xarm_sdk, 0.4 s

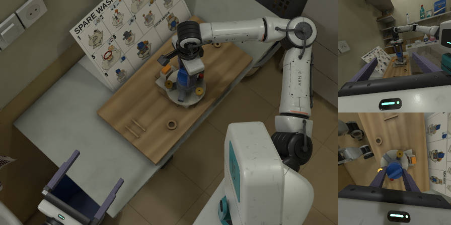R 437 -315 164, 1 0 -100, 86 -50 1, 55. L 431 107 329, 7 -100 -7, -99 -6 -10, 128. Camera 90 216 1493, 22 -28 -93, -81 -58 -2
right.set_servo_cartesian([437.1, -315.3, 164.2, 179.5, -0.3, 59.9])
right.set_gripper_position(364)
left.set_servo_cartesian([431.3, 107.3, 328.7, -126.2, -83.2, -140.0])
left.set_gripper_position(850)

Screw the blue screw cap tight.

right.set_servo_cartesian([439.7, -312.9, 164.0, 180.6, -0.9, 8.6])
right.set_gripper_position(299)
left.set_servo_cartesian([431.9, 107.6, 328.4, -126.3, -83.3, -140.1])
